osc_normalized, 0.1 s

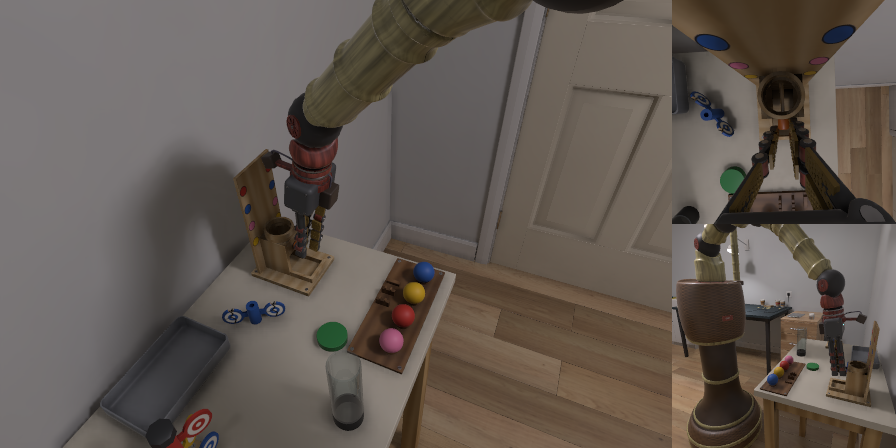R 838 97 82, 17 9 -98, 43 -90 -1, 16. Camera 287 390 667, 63 -42 -66, -60 -80 -7

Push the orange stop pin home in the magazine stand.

[0.000, 0.000, 0.000, 0.000, 0.000, 0.000, 1.00]
